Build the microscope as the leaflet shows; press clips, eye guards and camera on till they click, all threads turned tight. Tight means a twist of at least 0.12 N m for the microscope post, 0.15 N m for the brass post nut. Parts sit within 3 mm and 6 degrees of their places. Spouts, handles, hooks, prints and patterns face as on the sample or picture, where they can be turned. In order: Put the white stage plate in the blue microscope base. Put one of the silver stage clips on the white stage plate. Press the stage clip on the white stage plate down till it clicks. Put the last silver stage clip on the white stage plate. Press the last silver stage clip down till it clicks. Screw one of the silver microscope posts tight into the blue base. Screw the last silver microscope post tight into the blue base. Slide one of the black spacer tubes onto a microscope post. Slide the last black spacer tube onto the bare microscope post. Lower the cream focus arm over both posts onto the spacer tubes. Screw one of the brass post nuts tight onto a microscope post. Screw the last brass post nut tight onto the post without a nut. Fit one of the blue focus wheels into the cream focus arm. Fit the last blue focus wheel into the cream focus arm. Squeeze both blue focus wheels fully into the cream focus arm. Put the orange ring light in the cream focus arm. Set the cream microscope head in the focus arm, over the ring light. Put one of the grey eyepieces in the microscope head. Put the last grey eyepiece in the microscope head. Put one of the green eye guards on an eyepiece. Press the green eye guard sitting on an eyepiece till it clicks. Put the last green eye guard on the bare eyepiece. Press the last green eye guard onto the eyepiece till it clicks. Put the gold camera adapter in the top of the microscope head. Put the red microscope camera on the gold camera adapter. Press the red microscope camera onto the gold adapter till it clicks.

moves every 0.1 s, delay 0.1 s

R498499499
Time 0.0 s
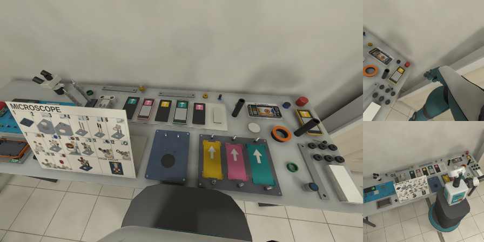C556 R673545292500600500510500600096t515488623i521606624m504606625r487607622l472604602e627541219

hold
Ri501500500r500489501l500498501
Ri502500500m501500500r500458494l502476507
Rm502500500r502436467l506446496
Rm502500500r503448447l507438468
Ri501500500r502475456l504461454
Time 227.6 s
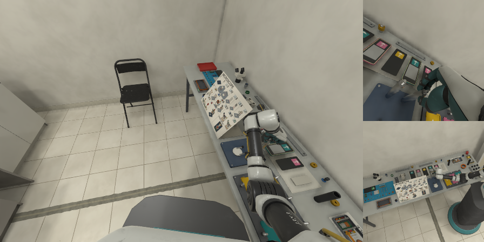C549 R619654347499600500600501500010t511535624i525557625m505562626r490542556l478541551e566619272

R500497498500506499500
R499497498499506500500
R499497498500506500500t510525490
R500497497500506500500
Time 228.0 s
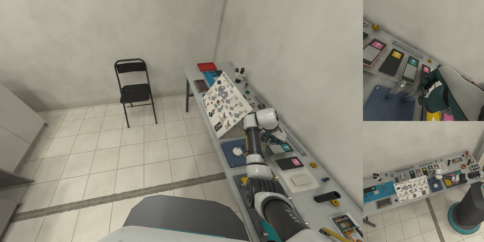C549 R619654347500600500600500493009t511535624i525557625m505562626r490543556l478541551e566618274

R499497497500506500500
R499498499500499500500t511526489
hold
hold
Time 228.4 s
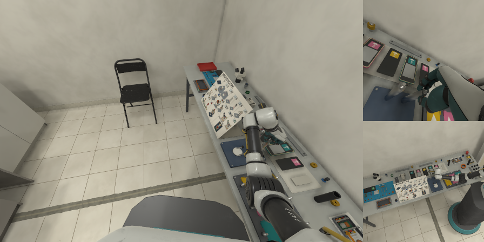C549 R619654347500600500600500492009t512535624i525557625m505562626r490543556l478541551e566618274

Rt511525490i496489495m500485493
hold
R499498498500502500500
R499497497500506500500
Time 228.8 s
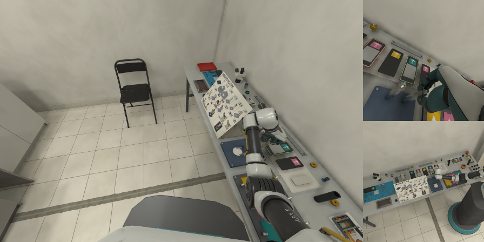C549 R619654348500600501600500492010t513535624i524557625m505562626r490543556l478541551e566618274

R499497497499510500500
R499497497499514500500
R499497497499515499500
R499498498500499500500
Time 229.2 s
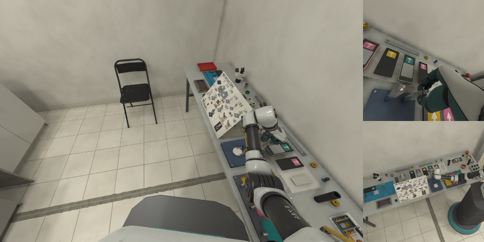C550 R619654347500600500597500477010t514535624i524557625m506562626r490543556l478541551e565616277

Rt511525490
hold
hold
hold
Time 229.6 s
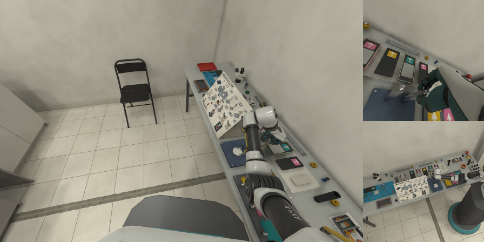C549 R619654347500600500599500484009t516535624i524557625m506562626r490543556l478541551e565617276

R499498499500500500500
hold
R499498499
hold
R499498499500500500500
hold
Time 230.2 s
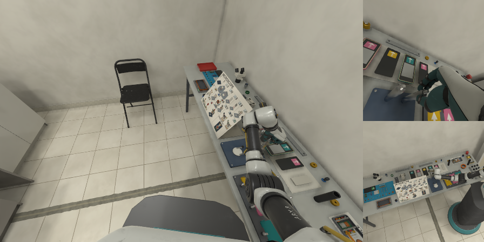C549 R619654348499600500599501484009t518536624i524557625m505562626r490543556l478541551e566617276

Rt505524490
Rt496517493i498489496m500484493
Rt492513494m500488495
hold
Rt495512494i498492497m500489495
Rt493502498i499499499m501495497r500498502l500499501
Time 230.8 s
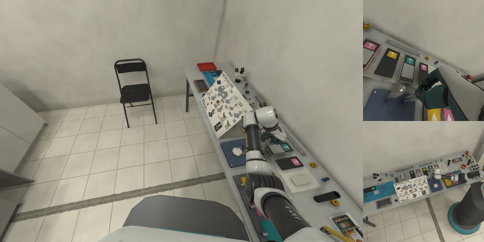C549 R619654348500600500599500484000t526545621i523555624m505560625r490543556l478541551e565617276

Rt490487502i500509501m501504499r500499505l501498506
Rt489479503i501514501m501509500r500498509l501498505
Rt488477504i501514501m501509501
Rt489482502i501508501m501507501l500500502
Rt497495501i500502500m500503500r500500502l500500502
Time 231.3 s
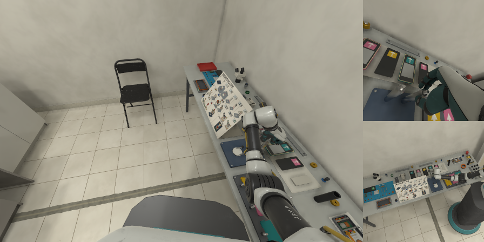C549 R619654348499600500599501484029t516525624i524569625m506568625r490541564l479539556e566617276

Rt500501500m500501500
Rm500499500l500500502
Rm500499500
Rt501501500
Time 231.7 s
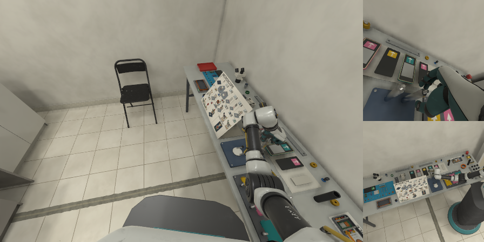C549 R619654348499600500599501484031t514523624i524570625m507570625r490541566l478539559e566617277

Rl501500501
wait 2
R499492499500501500500
R498482499
R498473499
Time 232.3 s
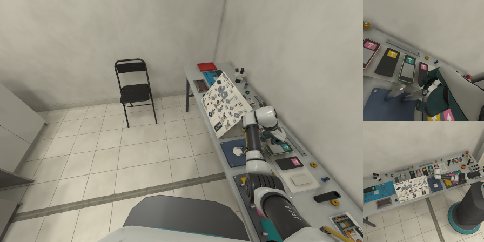C549 R619653348499600500599501483030t515524624i524570625m506569625r490541566l479539559e566616277

R498471499
R499475499
R499479499
R499486499
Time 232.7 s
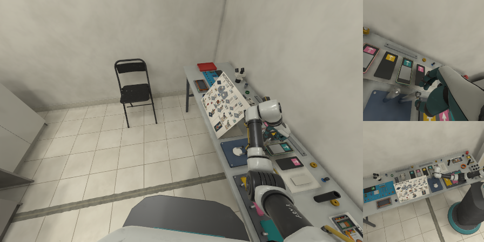C549 R619644348499600500599501483030t515524624i524570625m506569625r490541566l479539559e567615278

R499492499
R499497499500500499500
hold
R499498499
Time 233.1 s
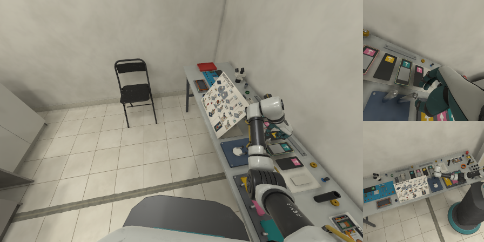C549 R619641348500600500599500483030t515524624i524570625m506569625r490541566l479539559e567615279

R502499496500501500500t500494500i500506500m500506500
R510501486500503500500
R520504475500505500500
R529506464500506500500m500502500
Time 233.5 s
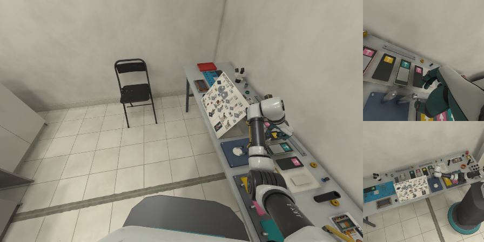C549 R621642345500600500598500481040t515519624i524575625m506574625r490541566l479539559e570616275

R534508459500507500500
R536508456500508500500
R536508456500509500500
R535508457500508500500
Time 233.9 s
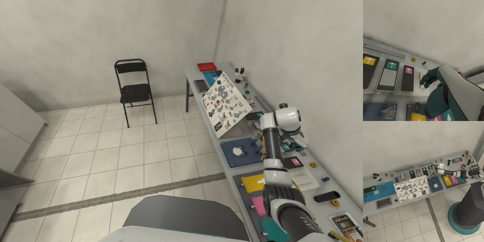C549 R634646330500600500596500471042t515518624i524576625m506576625r490541566l479539559e582618262

R535508457500508500500
R535508457500508499500
R535508456500509499500
R535508457500508500500
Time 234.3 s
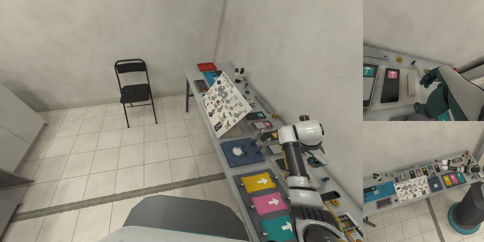C549 R648650314500600501592500461042t515518624i524576625m506576625r490541566l479539559e595615247

R536508456500508500500
R536508457500508500500
R535508458499509500500
R532507461499508500500
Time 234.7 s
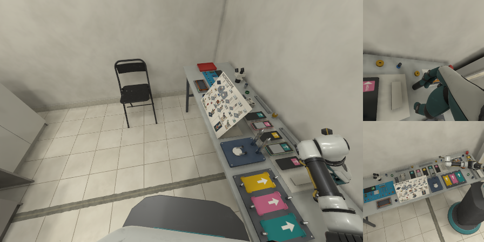C549 R662654297500600501587500451042t515518624i524576625m506576625r490541566l479539559e607606234

R527506466500506499500
R521504474500505499500
R514502482
R507500491500502500500
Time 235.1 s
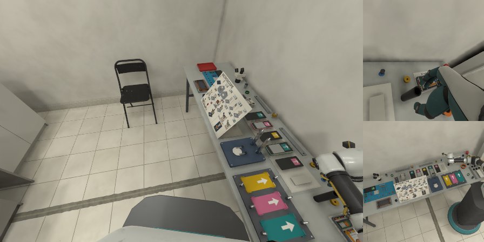C549 R672656286500600500583500444042t515518624i524576625m506576625r490541566l479539559e612599227

hold
hold
hold
hold
hold
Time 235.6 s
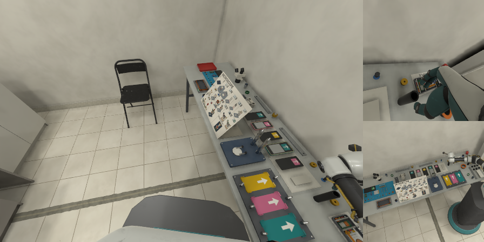C549 R674657284501600500582500443042t515518624i524576625m506576625r490541566l479539559e613598227

R498499500
hold
hold
R499498501
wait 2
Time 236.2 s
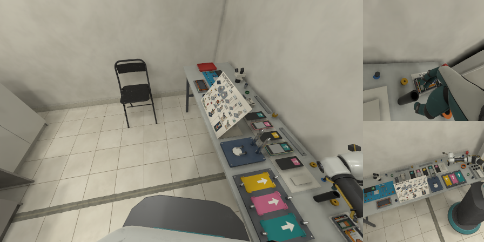C549 R674657284501600500583500444042t515518624i524576625m506576625r490541566l479539559e613599227

R499506501
R500513501500499501500
R500518501
R500517501
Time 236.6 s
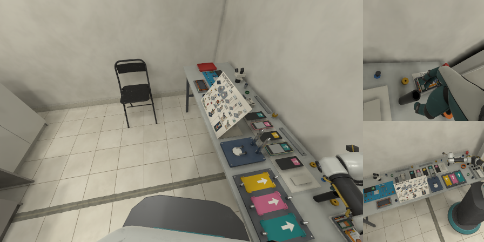C549 R674660285500600500583500444042t515518624i524576625m506576625r490541566l479539559e611601228

R499516501
R498513500
R498508500
hold
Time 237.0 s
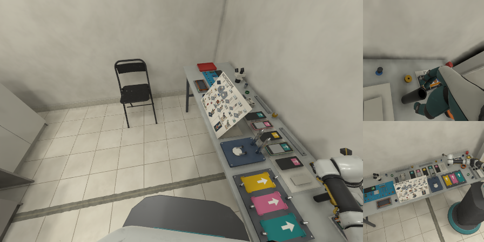C549 R674667285499600500583501444042t515518624i524576625m506576625r490541566l479539559e607606231

hold
hold
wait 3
R500497499
hold
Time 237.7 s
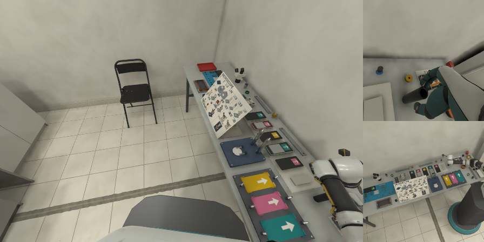C549 R674667285499600500583501444042t515518624i524576625m506576625r490541566l479539559e607606231

hold
hold
Rt500506500i500495500m500495500
hold
Ri500495500m500495500
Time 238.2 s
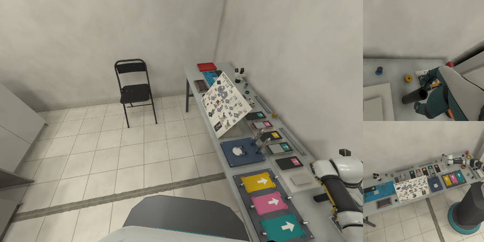C549 R674667284500600500583501444035t515522624i524572625m506572625r490541566l479539559e607606231

Rt500505500i500495500m500495500
Rt500504500i500495500m500495500
Rt500504500i500495500m500495500
Rt500504500i500495500m500495500
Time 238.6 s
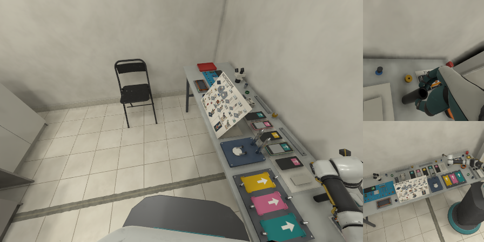C549 R674667284500600500583501444025t515526625i524566626m506567626r490541566l479539559e607606231

Rt500499500i500494500m500500499
Rt500503499i500499499m500498499
Rt501509498i499498499m500497499r500500499l500500499
Rr500500497l500500497
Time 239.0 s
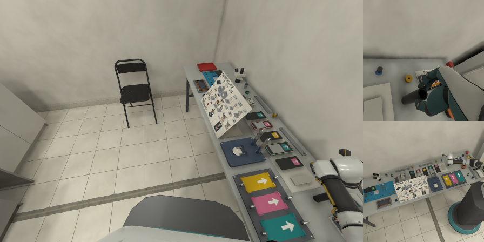C549 R674667285499600500583501444025t515525625i524564626m506566625r490541566l479539559e607606231

Rt501507498
Rt500506499i500497499m500496499r500500497
Rr500500497l501501498
Rl501501498
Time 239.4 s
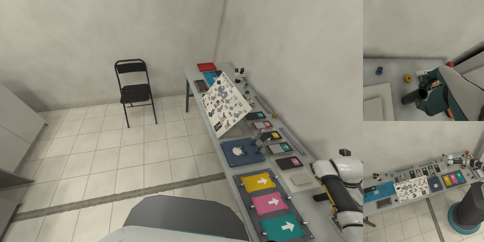C549 R674667284500600500583501444024t515527624i524565625m507566626r490541562l479539556e607606231

hold
R499495500t500507498r500501498l500501498
R499490500t500508498r500501498
R499479501r500501498l500501498
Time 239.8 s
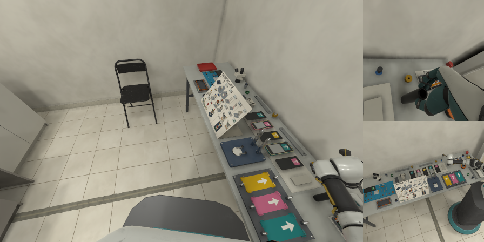C549 R674667284499600500583501444023t515527624i524565625m507566626r490541560l479541554e607606231

R498467501499499499500r500501498
R493461508500495499500i499497499m499496498
R484464519500488500500t501508498i499496499l500500499
R476470530500483501500t501509498m500495498r500501499
